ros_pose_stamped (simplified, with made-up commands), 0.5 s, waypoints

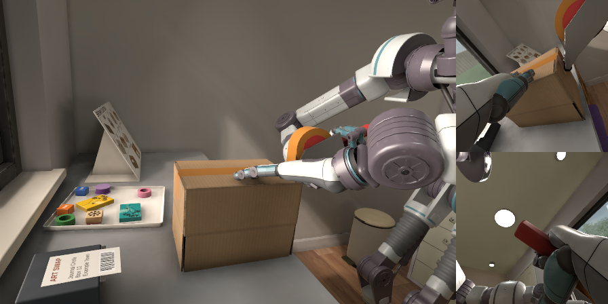R 440 76 1052, 6 98 17, 32 -18 93, 29, tips -8 -1 149, 30 50 87, 7 48 80. L 716 169 926, 12 -23 -96, -39 88 -26, 36, tips 72 -128 92, 37 -177 120, 6 -190 125. Base. Camera 997 587 1177, -33 -91 -25, -94 32 7
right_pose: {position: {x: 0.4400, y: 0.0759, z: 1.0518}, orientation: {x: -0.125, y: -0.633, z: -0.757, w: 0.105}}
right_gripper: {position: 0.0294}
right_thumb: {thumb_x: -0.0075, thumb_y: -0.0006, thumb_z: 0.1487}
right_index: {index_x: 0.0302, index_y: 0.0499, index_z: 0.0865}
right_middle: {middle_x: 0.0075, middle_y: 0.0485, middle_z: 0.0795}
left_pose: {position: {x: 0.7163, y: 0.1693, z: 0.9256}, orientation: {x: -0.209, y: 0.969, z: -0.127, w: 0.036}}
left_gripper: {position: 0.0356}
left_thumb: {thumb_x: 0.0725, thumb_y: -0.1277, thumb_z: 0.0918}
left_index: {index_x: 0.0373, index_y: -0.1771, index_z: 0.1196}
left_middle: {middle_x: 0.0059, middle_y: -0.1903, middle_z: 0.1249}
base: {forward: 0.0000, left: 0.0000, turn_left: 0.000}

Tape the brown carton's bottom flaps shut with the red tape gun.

right_pose: {position: {x: 0.4605, y: 0.0741, z: 1.0768}, orientation: {x: -0.155, y: -0.633, z: -0.746, w: 0.134}}
right_gripper: {position: 0.0320}
right_thumb: {thumb_x: -0.0096, thumb_y: -0.0001, thumb_z: 0.1482}
right_index: {index_x: 0.0295, index_y: 0.0501, index_z: 0.0810}
right_middle: {middle_x: 0.0071, middle_y: 0.0521, middle_z: 0.0805}
left_pose: {position: {x: 0.7150, y: 0.1719, z: 0.9136}, orientation: {x: -0.209, y: 0.973, z: -0.096, w: 0.023}}
left_gripper: {position: 0.0206}
left_index: {index_x: 0.0374, index_y: -0.1752, index_z: 0.1218}
left_middle: {middle_x: 0.0059, middle_y: -0.1712, middle_z: 0.1429}
base: {forward: 0.0000, left: -0.0001, turn_left: 0.000}
